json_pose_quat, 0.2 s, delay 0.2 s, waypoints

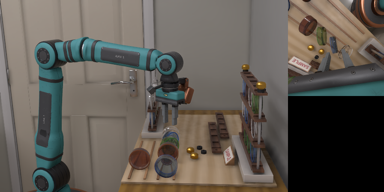R 674 -74 125, -1 -1 -100, -89 46 1, 36. Camera 1047 -1423 560, -32 92 -23, 95 32 -3
{"arm": {"position": [0.674, -0.074, 0.125], "rotation": [0.009, 0.520, -0.854, 0.002], "gripper": 0.036}}

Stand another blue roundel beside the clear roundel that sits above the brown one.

{"arm": {"position": [0.675, -0.085, 0.113], "rotation": [0.003, 0.513, -0.858, 0.000]}}
